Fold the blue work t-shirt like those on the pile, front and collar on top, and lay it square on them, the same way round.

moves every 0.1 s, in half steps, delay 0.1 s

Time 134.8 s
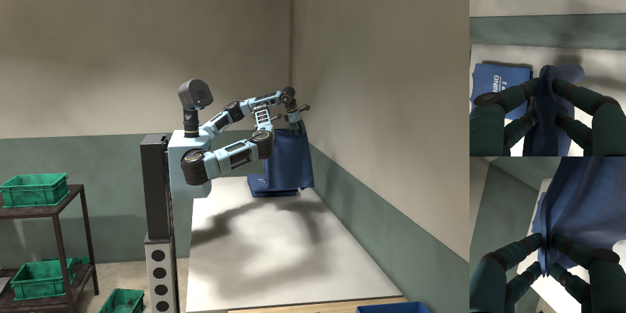C516 R539600680521564574536566434004t519490631i519510630m481508630r481488632e522587565 L580600684534590529519524405004t518510628i519489629m481488629r481509628e495574697

R488494497500500506500 L494496496502498506500
R490494497499500510500 L492496496500500508500
R490496495499500512500 L492496496499500512500
R490498495497500514500 L492498496499500514500
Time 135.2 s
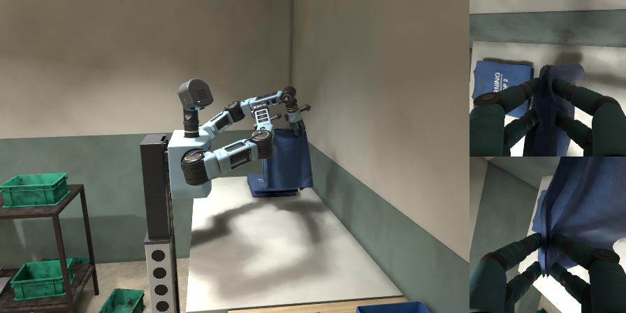C516 R538600680519564574534566433004t519490631i519510630m481508630r481488632e522587566 L580600684531590530519525405004t518510628i519489629m481488629r481509628e495573696

R490498495497500516500 L492498496501500516500
R492496496497500518500 L492498498501500516500
R490496495499500518500 L490496497501500516500
R490496495499500516500 L490496495499498516500
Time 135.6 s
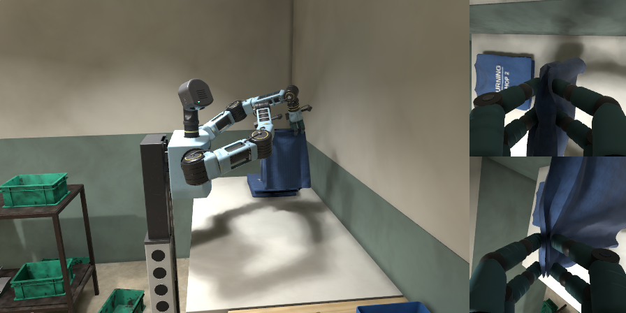C516 R537600680513567573528568432004t519490631i519510630m481508630r481488632e521587567 L579600684523593529517526405004t518510628i519489629m481488629r481509628e498572693

R490498495497500516500 L490496495501498516500
R492498496497500516500 L490498495501500514500
R492498498497500518500 L492498496501500514500
R490498497497502518500 L490498495501500516500
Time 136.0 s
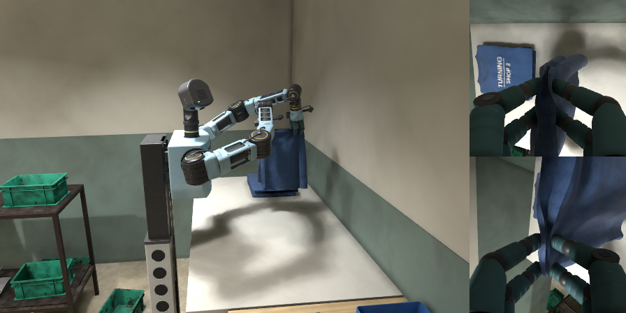C516 R535599679506570571520569431004t519490631i519510630m481508630r481488632e520587569 L577599684513595529514528405004t518510628i519489629m481488629r481509628e501572689

R490496497499502516500 L490496497501500516500
R490496495499500516500 L490496497501500516500
R490498495499500516500 L492496496501500514500
R492498496497500514500 L492498496499500512500
